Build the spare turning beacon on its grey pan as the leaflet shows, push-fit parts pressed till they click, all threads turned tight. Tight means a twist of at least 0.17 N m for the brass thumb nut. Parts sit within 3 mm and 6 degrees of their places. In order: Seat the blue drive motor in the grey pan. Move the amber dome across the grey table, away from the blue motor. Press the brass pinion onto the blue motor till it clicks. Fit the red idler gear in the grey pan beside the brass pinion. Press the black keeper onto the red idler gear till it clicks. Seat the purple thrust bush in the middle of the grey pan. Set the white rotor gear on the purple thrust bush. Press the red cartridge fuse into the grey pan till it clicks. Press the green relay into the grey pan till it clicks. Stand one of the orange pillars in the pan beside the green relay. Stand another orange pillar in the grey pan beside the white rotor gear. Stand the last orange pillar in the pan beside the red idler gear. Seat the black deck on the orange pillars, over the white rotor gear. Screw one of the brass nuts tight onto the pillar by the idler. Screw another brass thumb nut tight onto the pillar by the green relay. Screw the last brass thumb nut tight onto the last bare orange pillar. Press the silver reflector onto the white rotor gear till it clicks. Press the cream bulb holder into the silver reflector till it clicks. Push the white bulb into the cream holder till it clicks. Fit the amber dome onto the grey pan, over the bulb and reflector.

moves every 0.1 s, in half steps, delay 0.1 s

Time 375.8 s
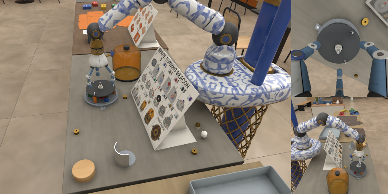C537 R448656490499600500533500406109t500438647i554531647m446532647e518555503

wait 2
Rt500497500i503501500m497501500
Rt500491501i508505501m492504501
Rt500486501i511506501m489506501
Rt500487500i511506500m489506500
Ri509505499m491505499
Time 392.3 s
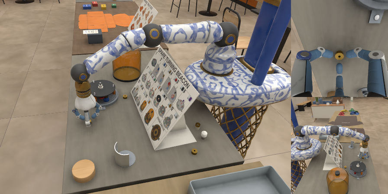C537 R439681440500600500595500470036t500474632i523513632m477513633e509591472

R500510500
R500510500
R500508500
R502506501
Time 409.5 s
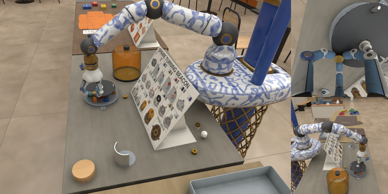C537 R442668475500600500597500524020t500479633i515509634m485508633e511570500

R500500500500508500500t500506497i493496495m506497495
R500500500500544500500t500509496i489494492m510495492
R500500500501584498500t500507496i491495493m509495493
R500498500501604498500i490495493
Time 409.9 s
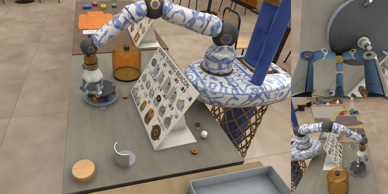C537 R443668475500600500600500491017t500481632i514508633m486508632e511570498

R500498500500608500500t500507496i489495492m510494492
R499498502500610500500
R499498502501612498500m510493493
R499498502503610499500
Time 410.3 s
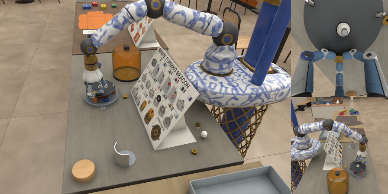C537 R442668474500600500570500428017t500482632i514508633m486508632e512568495

R501498503503610499500
R501498503501610498500
R501500503501610498500
R503500503503610499500
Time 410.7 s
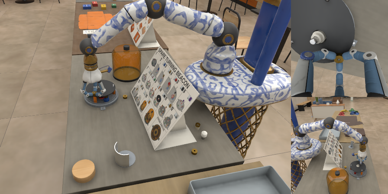C537 R442668474500600500495500400017t500482632i513509633m486508632e512567490

R503500503503612499500
R503500503500610500500
R503500503500610500500
R505500504501610498500
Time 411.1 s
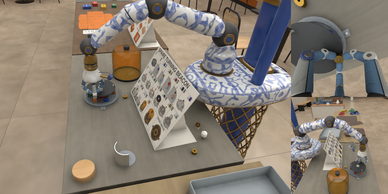C537 R442668474499600500423499436017t500482632i514509633m486509632e512566485

R505500504501610498500
R506500502501612498500
R506500502501610498500
R504500501501610498500
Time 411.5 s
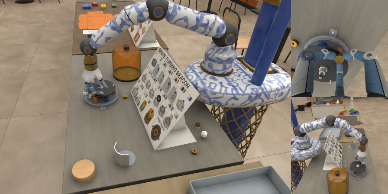C537 R442668475500600500401500513017t500482632i514509633m486509632e513565479

R504500501501610498500
R504500501500610500500
R504500501500610500500
R504500500501610498500
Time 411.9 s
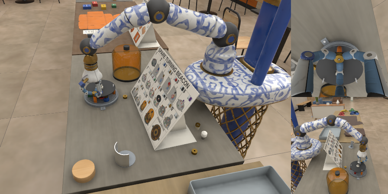C537 R442668475500600500442500582017t500482632i514508633m487509632e513566474

R504500500501610498500
R503500499500610500500
R502500501500610500500
R502500501500610500500
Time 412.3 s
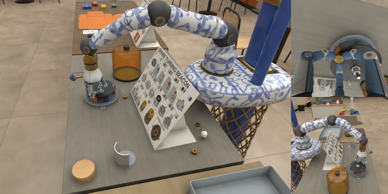C537 R442668475500600500521500598017t500482632i514508632m486508632e514568469

R500500500501610498500
R500498500501610498500
R500498500502610501500
R500500500502610501500
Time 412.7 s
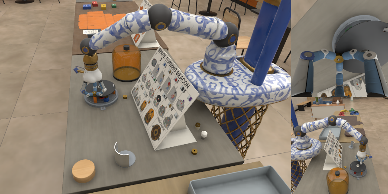C537 R443668475500600500586500551017t500482632i514508632m486508633e515570465

R499500502500604500500
R499498502500564500500
R499498504500522500500
R499498504500504500500
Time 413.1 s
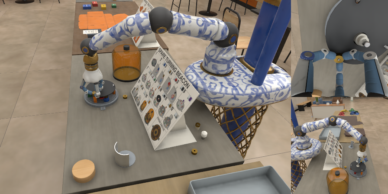C537 R443668474500600500600500495017t500482632i514508632m486508633e515571461

hold
hold
R500500500500500500500
Ri489495493m511494492
hold
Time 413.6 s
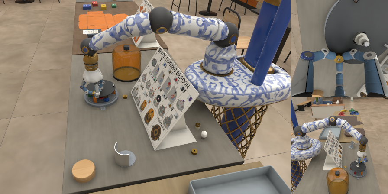C537 R443668474500600499600500493017t500482632i514509632m486508633e515572461

hold
R499500504500498500500t500505497i491496495m510495494
Rt500502499i496498498m504498498
R499498504502498501500t500499500i501500500m501500500
Rm499500500
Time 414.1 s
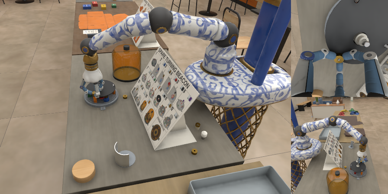C537 R443668474500600499600500494018t500482632i514509633m486509633e515572462

R499500502500498500500t500498500i502501500m499500500
R499500502500490500500t500497499i502501499m498501499
R499500502500454500500t500495500i505502500m496502499
R502500501500416500500t500495500i506503500m494504499
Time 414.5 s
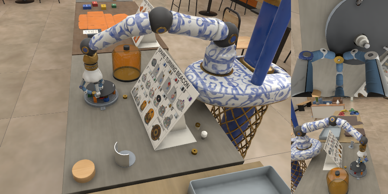C537 R442668475500600500600500502024t500479631i516510632m483510633e515572462

R502500501500396500500t500497501i505502500m495503500
R501500503500390500500i506502501
R500498500498390499500i503501500m499500500
R501500498498390499500i501500500
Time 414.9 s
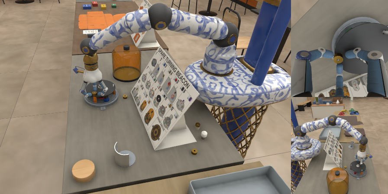C537 R442668475500600501571500571035t500475632i522513633m478513633e515569465

R500500500497390501500
R500498500499390502500
R500498500500390500500
R500500500500390500500
